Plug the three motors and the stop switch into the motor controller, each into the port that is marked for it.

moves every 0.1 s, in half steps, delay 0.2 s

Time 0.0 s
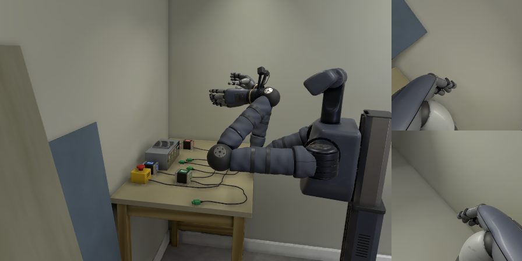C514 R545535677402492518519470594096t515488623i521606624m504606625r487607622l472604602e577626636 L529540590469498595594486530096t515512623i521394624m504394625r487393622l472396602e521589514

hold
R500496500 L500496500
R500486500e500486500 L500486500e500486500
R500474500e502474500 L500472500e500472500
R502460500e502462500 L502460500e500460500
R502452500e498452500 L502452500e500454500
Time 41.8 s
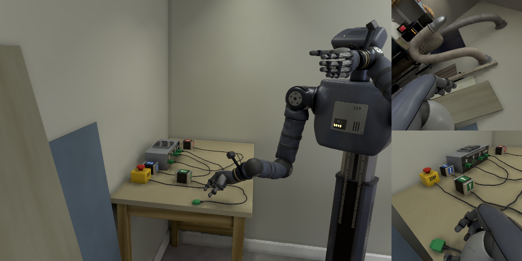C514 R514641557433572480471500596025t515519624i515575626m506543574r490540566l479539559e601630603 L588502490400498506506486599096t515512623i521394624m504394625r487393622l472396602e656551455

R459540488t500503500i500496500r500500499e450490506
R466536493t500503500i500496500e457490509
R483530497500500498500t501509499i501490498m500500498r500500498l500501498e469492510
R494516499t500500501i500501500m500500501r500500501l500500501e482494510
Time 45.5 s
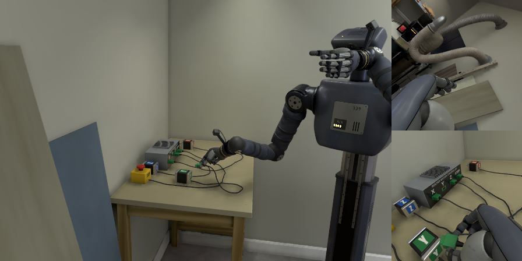C514 R506631618431572498497500600010t516529624i515563626m507545562r490543556l478542551e601621641 L588502490400498506506486599096t515512623i521394624m504394625r487393622l472396602e656551455

R478506601502516500500e508486527
R475508599500516500500e501486522
R471510598500514500500t501510497i502489496e494486520
R464514595500514500500t501512497i502487496e487488517
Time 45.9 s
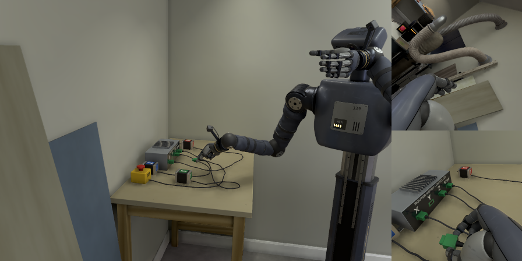C514 R502633640431572506509500600010t516529624i515563626m507545562r490543556l478542551e603618647 L588502490400498506506486599096t515512623i521394624m504394625r487393622l472396602e656551455

R458518592500512500500t501515496i502486495e478488513
R450522586500510500500t502517495i503484495e469486510
R444526577502508500500t502519494i503482494e461484508
R441526561t502520494i503482493e453486501
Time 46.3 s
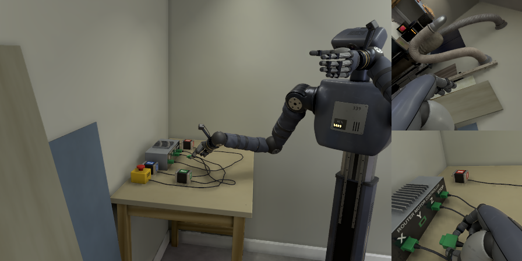C514 R493637660432573512517500599010t516529624i515562625m507545562r490543556l478542551e598615650 L588502490400498506506486599096t515512623i521394624m504394625r487393622l472396602e656551455

R441526543t502519494e454488495
R454520524e462490494
R468514511
R484506503
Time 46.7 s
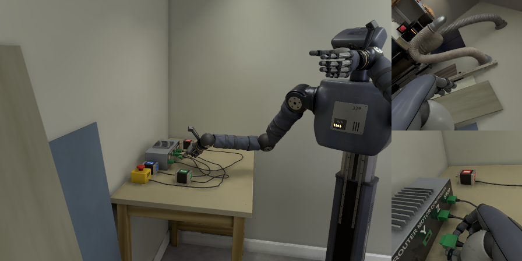C514 R483642670433573514519499598010t516529624i515562625m507545562r490543556l478542551e591613650 L588502490400498506506486599096t515512623i521394624m504394625r487393622l472396602e656551455

R494500499t501513496i502488496
Rt500508498i501493498
Ri501492498
hold
R496500499500500498500
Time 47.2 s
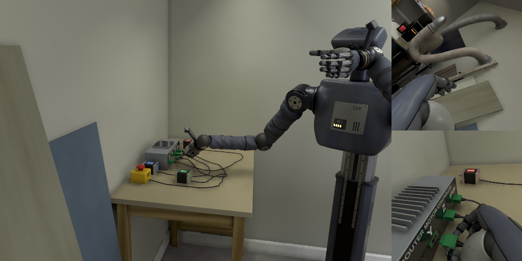C514 R479643671433573514519499598010t516529624i515563625m507545562r490543556l478542551e587612649 L588502490400498506506486599096t515512623i521394624m504394625r487393622l472396602e656551455

R490500500499502496500
R484500501501502496500
R482502502
R480500502
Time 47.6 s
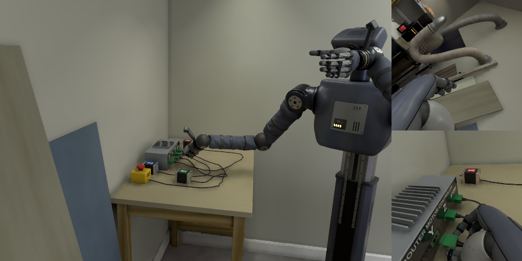C514 R478643671434574514520499598010t516529624i515563625m507545562r490543556l478542551e584611648 L588502490400498506506486599096t515512623i521394624m504394625r487393622l472396602e656551455

R482500502
hold
Rt504510498i502489497
R494500501t504512497i502487496
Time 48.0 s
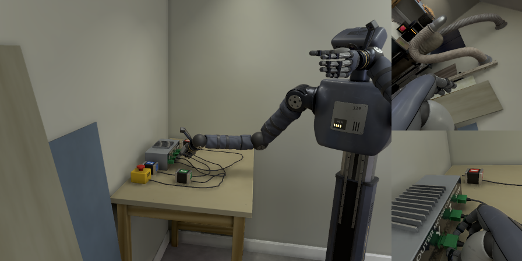C514 R475643672435574515520498598010t514529624i515563625m507545562r490543556l478542551e581610647 L588502490400498506506486599096t515512623i521394624m504394625r487393622l472396602e656551455

Rt504514496i502485495
Rt504516496i503483495
Rt504518495i503482494
Rt504519494i503481493
